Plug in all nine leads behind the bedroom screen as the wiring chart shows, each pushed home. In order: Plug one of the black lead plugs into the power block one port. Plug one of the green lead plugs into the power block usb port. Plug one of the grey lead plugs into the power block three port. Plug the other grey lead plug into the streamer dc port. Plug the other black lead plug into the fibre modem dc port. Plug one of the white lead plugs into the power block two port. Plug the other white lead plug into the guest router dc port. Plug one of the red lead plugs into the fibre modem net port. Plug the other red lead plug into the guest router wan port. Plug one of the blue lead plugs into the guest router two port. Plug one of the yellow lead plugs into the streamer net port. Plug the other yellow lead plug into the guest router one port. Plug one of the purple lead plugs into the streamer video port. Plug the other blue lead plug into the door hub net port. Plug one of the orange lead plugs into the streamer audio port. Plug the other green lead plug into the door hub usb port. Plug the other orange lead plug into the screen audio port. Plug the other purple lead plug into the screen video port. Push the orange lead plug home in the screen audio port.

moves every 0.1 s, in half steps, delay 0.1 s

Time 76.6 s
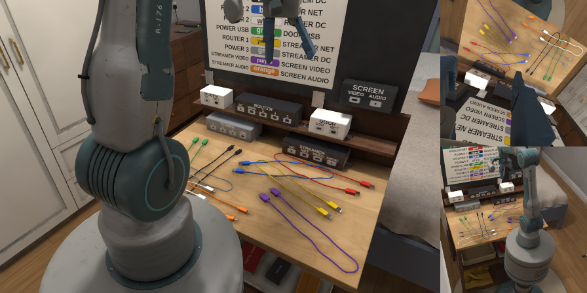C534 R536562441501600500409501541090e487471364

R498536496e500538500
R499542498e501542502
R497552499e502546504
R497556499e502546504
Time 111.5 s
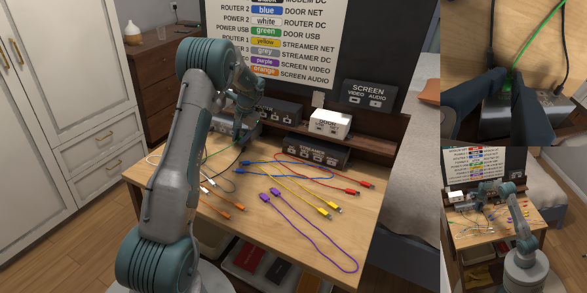C534 R513655493481596520419473553015e494550401

R508502512
R509502513
hold
hold
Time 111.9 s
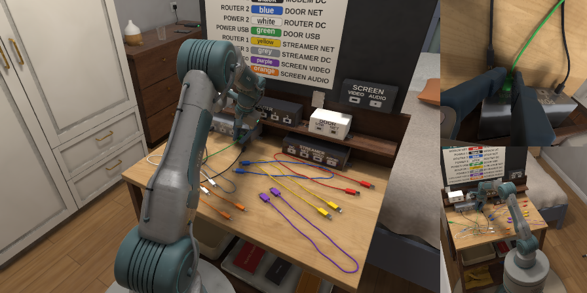C534 R514655494481596520419473553015e495552402

R503502501
R501502497
R499502496
hold
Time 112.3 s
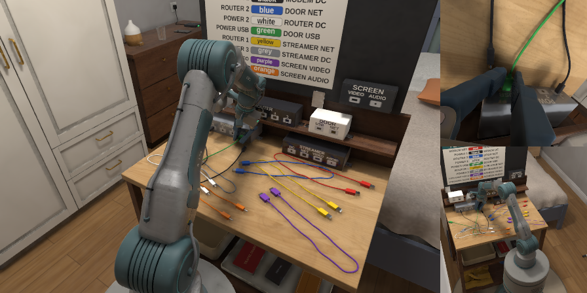C534 R514655494482596521419473552015e495551402

hold
R499500496500500500510
R501500497500500500508
hold
hold
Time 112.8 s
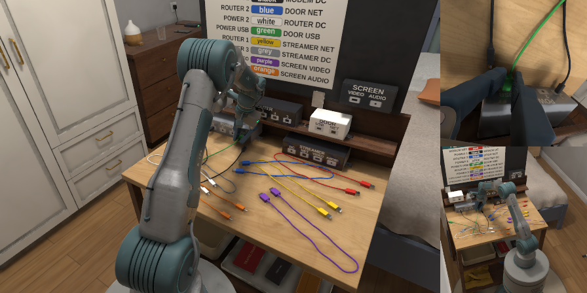C534 R514655494482596521419473552018e495551401

hold
hold
R500490493
R500468483
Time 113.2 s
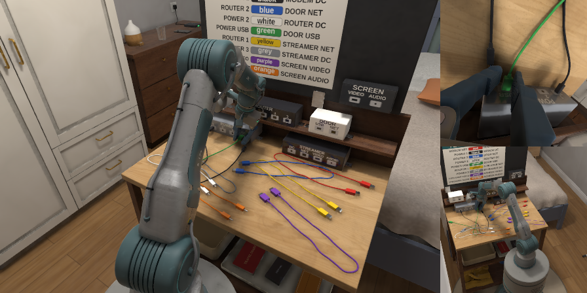C534 R514655494482596521419473552023e495551401

R493444468499500498500
R480430453498500497500
R469426441498500497500
R468426432496500498500
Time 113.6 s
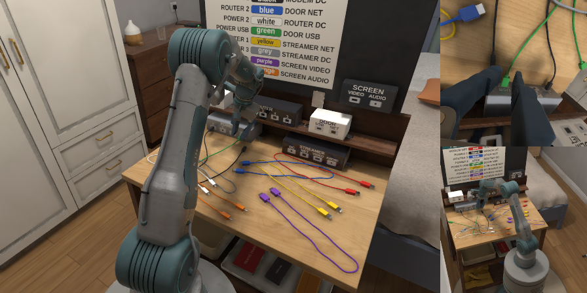C534 R511643487483596520419475553023e492544395

R480430424495500496500
R493434420495498496500
R507442418
R515450419496500498500
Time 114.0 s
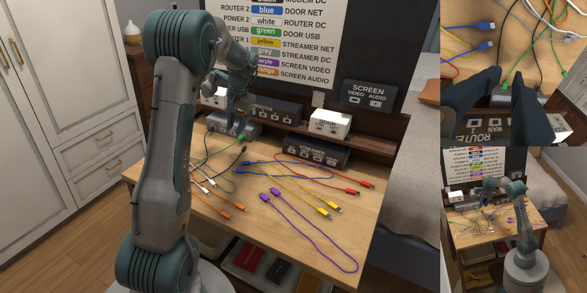C534 R508629471486597518418478553023e486533379

R518462433496500498500
R515472451496500498500
R511486471
R504496485
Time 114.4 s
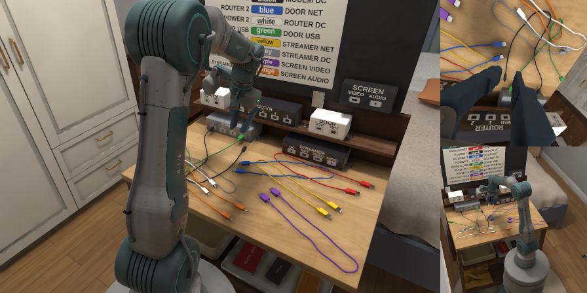C534 R511621459487598517418480553023e483528367

hold
hold
hold
hold
hold
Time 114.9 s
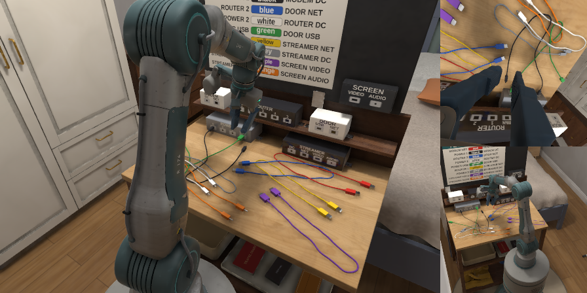C534 R512621458487598516418480553023e483528366

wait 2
R485508503500486500496
R470516508501472502500
R452524514502456503500
R441528516504446503500
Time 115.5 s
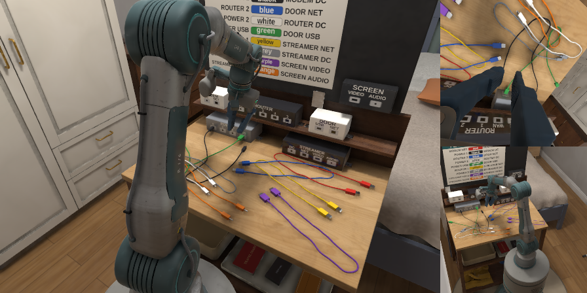C534 R508623460485598515412480542019e483528368

R434532518502440504500
R432532517501438504500
R434532517501438504500
R435530518500438504500
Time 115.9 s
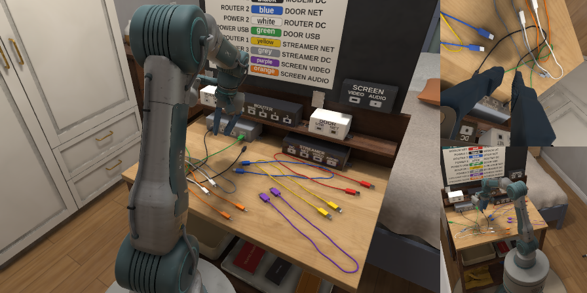C534 R494629464478597507403478501019e482531375

R436532516500438506500
R437534518499438506500
R436532517500440506500
R436532516500440504500
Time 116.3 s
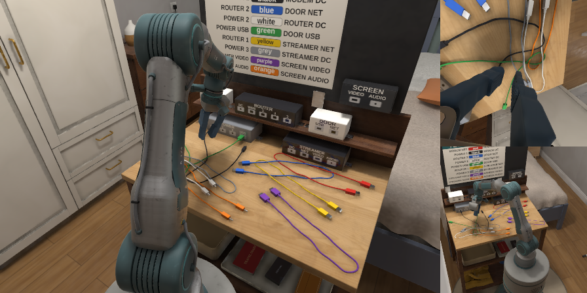C534 R481636468474597496412475459019e480535385

R436532515498438504500
R440534515498438503500
R442534517499440504500
R445536514498440504500
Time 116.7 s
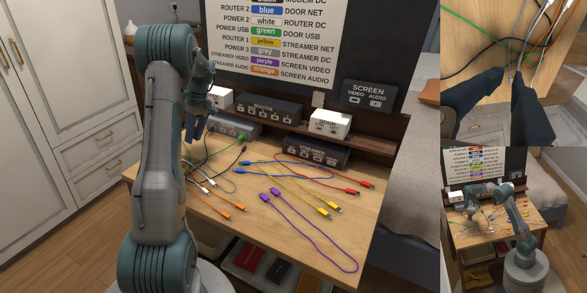C534 R468642472477596483439472426019e475542395

R453536511497446502500
R465536507498454501500
R481526502498470501500
R491516499501482502500
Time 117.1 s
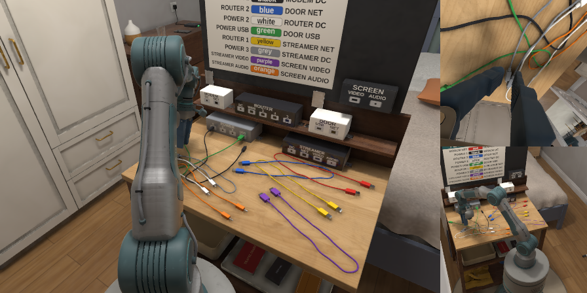C534 R459649474484595474471470409019e470549404

R497508499501492502500
R497506499500496500500
hold
hold
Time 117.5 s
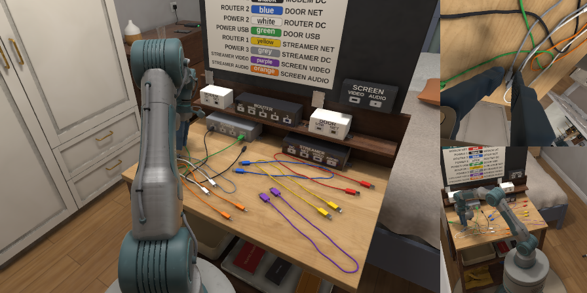C534 R458651475485595472476469408019e468551406

R501500498
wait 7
R503500497
hold
hold
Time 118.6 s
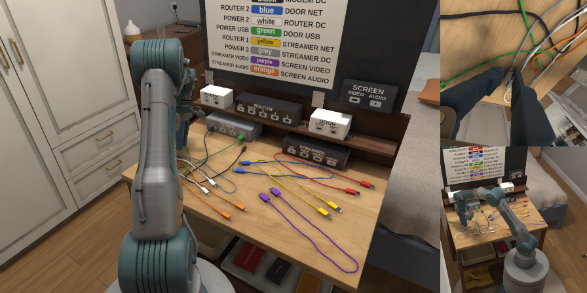C534 R458651475485595472476469408019e468551406

hold
R475500507
R451502518502502499500
R434504523
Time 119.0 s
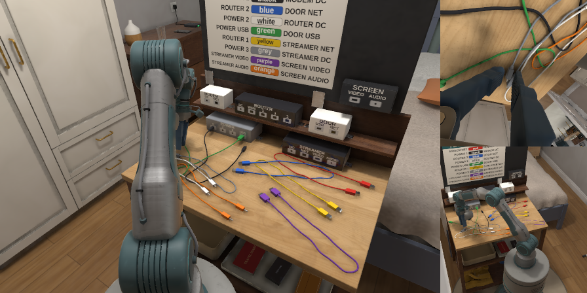C534 R455651476485595472476469408019e468551407

R436510523503504497500
R456524515
R479538506
R497542499
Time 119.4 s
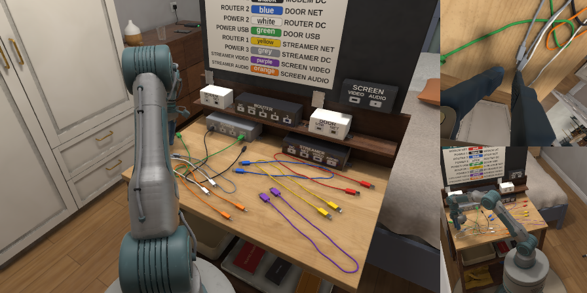C534 R444654480486596474473471408019e461555410

R499534496
R497518482
R493506471
R491506463
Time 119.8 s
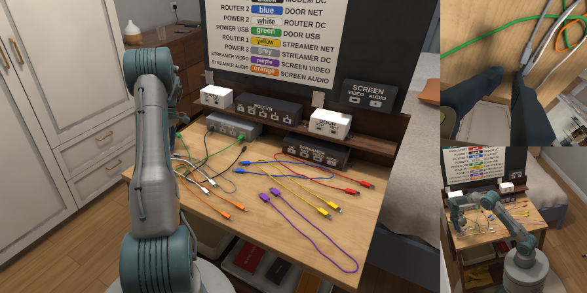C534 R444659479486596475474472408020e461557411

R494506473
R505506488
R518506497
R534504494
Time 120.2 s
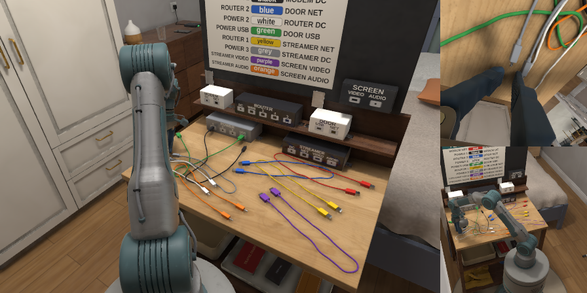C534 R443659476486596475474472408019e461554409

R548504485
R556504479
R556504479
R547504482
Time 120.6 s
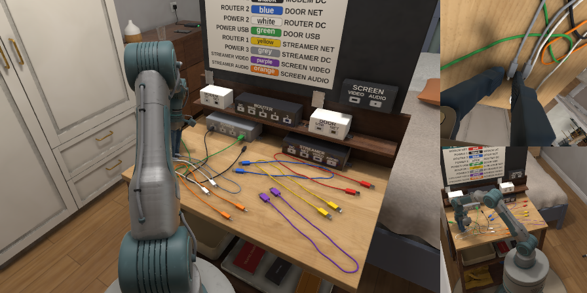C534 R451659474485596475474472408019e464553408

R533504486
R522504489
R514504491
R508504493
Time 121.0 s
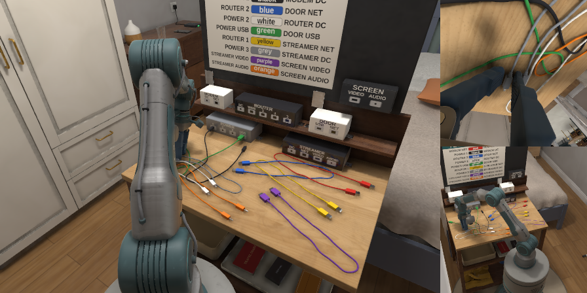C534 R457659472485596475474472408019e467551406

R506504494
hold
hold
hold
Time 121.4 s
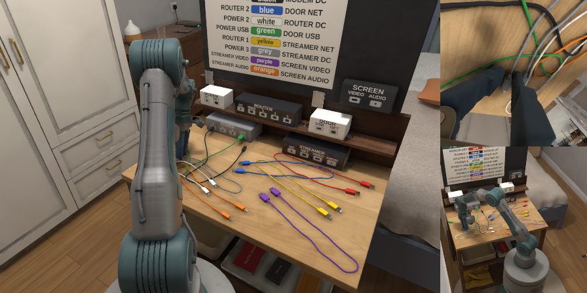C534 R458659472486596475474472408019e468551406

hold
hold
R497506497500506500504
R492506496500510500500
R492508496
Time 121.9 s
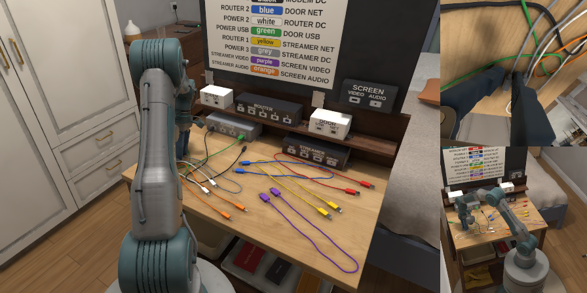C534 R458659472485596475472472408019e468551406

R495512498498502501492
R496514501
R497514499499500503500
R497514497
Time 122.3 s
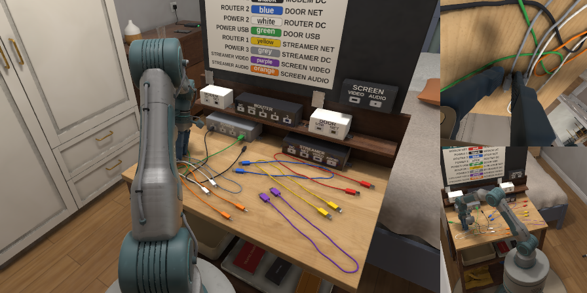C534 R457660472485596475470472409013e468551406

hold
hold
hold
hold
R497510497501500502494
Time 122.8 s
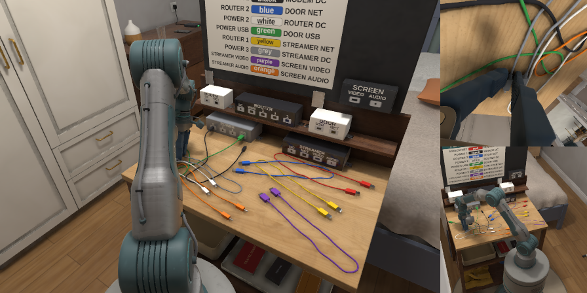C534 R457660472485596475470471409012e468551407

hold
hold
hold
hold
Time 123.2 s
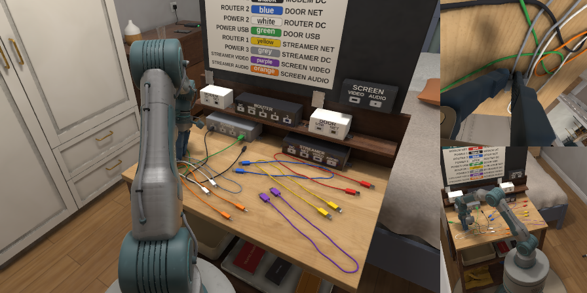C534 R457660472485596475470471409010e468551407

R497502497
R497492497
R497478497
R499468498
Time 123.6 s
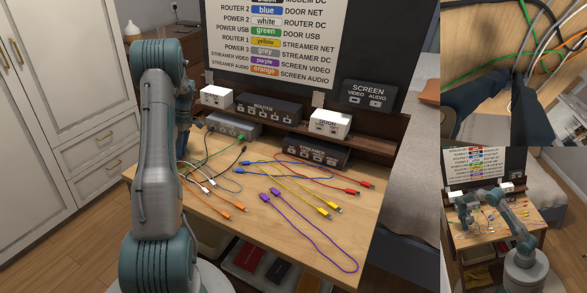C534 R457659472484596475470471409010e468551406

R501478497
R502492499
hold
hold
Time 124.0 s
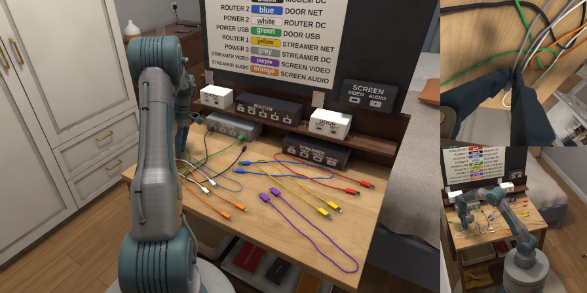C534 R457655472484596475470471409010e468549405

hold
hold
hold
R507490502500514500500
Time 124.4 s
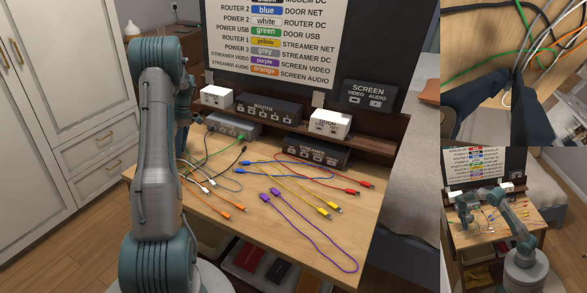C534 R457655472484596475470471409010e468549405

R515478505500530500500
R528470510502546499500
R536470514503556501500
R542474520503562501500
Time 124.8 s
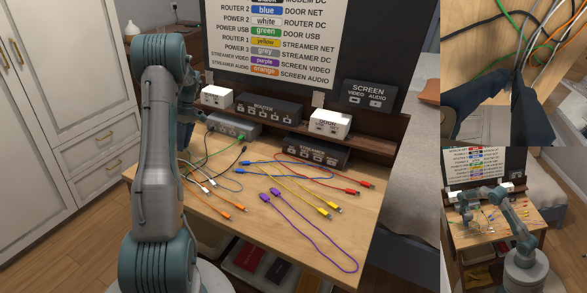C534 R461651474479596480449472419010e470547403

R546480521503562500500
R550490521501562499500
R554494522501562498500
R556498524503562499500
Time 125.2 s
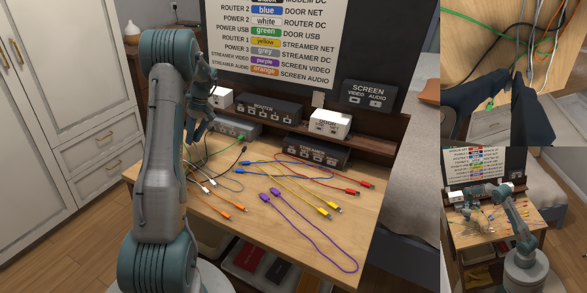C534 R470647479473596492419473449010e476545399

R557500525504562497500
R557502524503562497500
R558500525503562497500
R559500525502562498500
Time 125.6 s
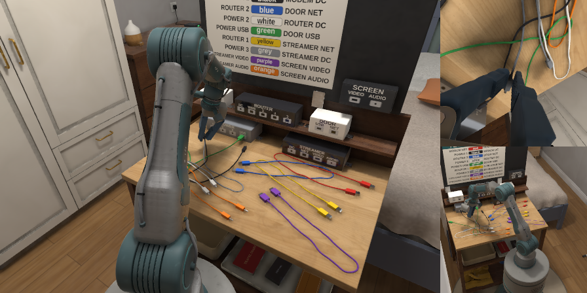C534 R482647484473596506404474489010e481544397

R557502524502562498500
R554504522502558496500
R547506519501552496500
R535506512501540498500
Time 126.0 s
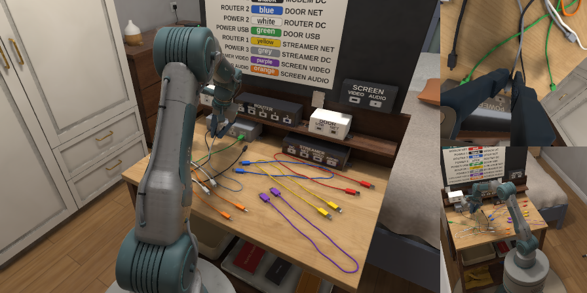C534 R493647489480596517408475530010e484544396

R525508507502530499500
R515512504500520500500
R510516506499514498500
R513530513501508497500
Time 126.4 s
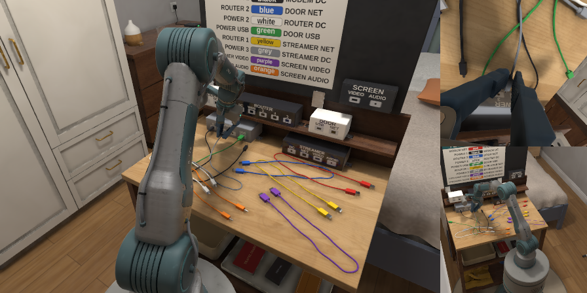C534 R498649491484596521416475548010e486544396

R515540521502506499500
R517534523
R513518516500502500500
R507504507
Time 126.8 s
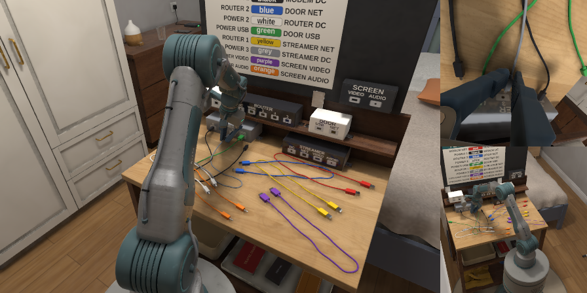C534 R501655496485597521417476551010e487548401

R505502504
hold
hold
hold
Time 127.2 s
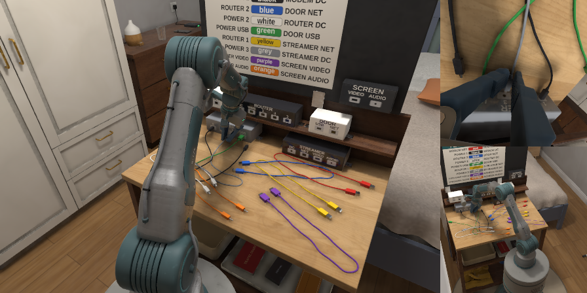C534 R502656497485597521418476551010e488550402

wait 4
R502500503498502501500
R503500505
R506502508
R506502508
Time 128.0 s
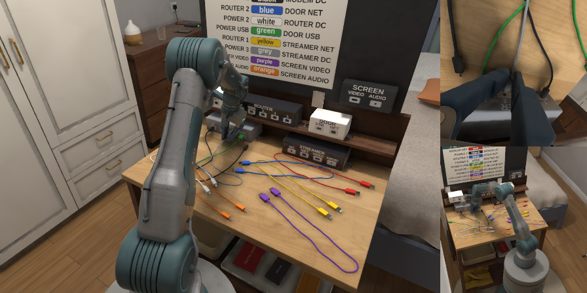C534 R502656497485597521418476552010e488550403

R506502508
R507500507
R507500510
R508502512
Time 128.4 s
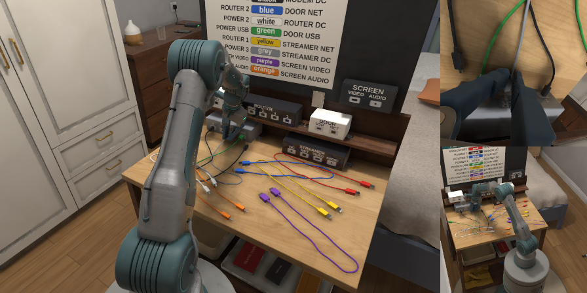C534 R503656499485597520418476552010e489552404

R508502512
R509502513
R509502513
hold
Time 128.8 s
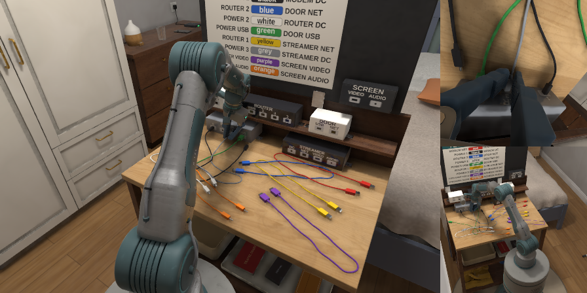C534 R504656500485597520418476553010e489553405

R501502502
R499502498
hold
hold
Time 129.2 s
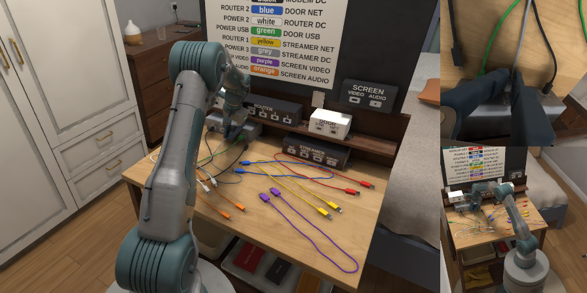C534 R504656500485597521418476552010e489553405

hold
R499500498500500500510
R499500498500500500509
hold
hold
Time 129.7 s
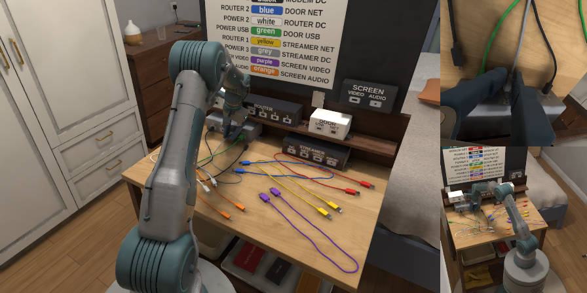C534 R504656500485597521418476552019e489553405

R500490493
R502468484
R494446470
R479432454497500499500
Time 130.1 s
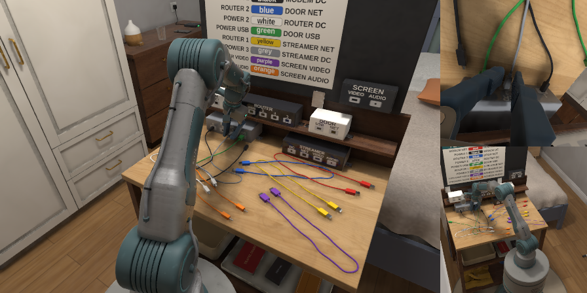C534 R504651499485597521418476552019e489551403

R468430442
R465430434497500499500
R467436426497500499500
R471442418496500498500
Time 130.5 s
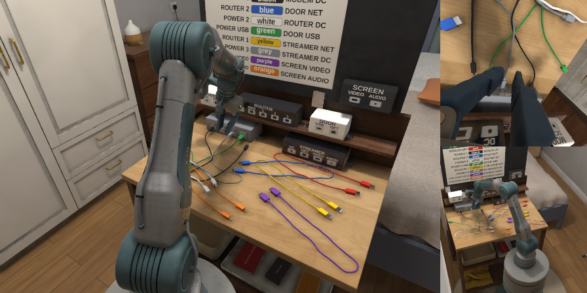C534 R498637487486597520418477553019e484540391

R479450413
R483456408496500501500
R487460410496500501500
R490466415
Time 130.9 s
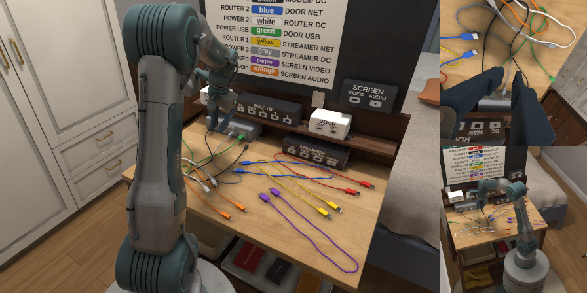C534 R493626469487597518418479553019e479530374

R492474428497500499500
R495482446
R497490468497500499500
hold
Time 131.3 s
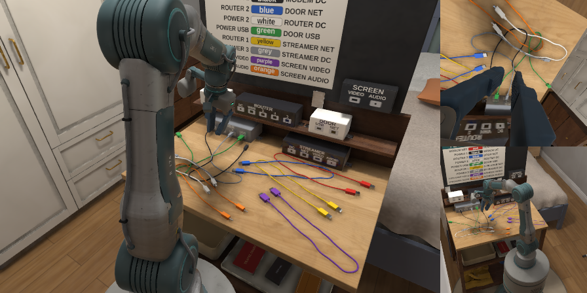C534 R492621456487598517418480554019e476525361

R499502496
hold
hold
hold
R488508503500486500500
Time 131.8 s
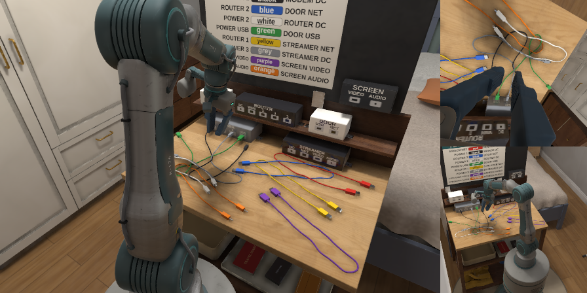C534 R492621455488598516418481554019e476525360

R477518509501470502500
R464528518501456502500
R457534521502446504500
R451536524502440504500
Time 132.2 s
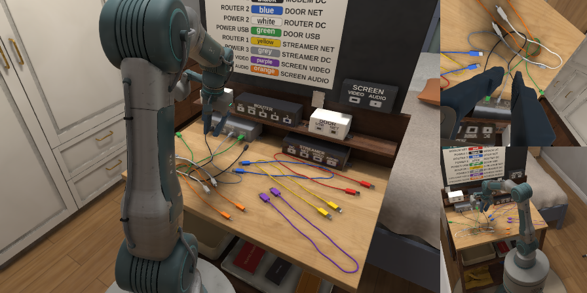C534 R488624457484598514410480538019e476526363

R450538522502440506500
R451538522501440506500
R452538522500438504500
R452538521500438504500
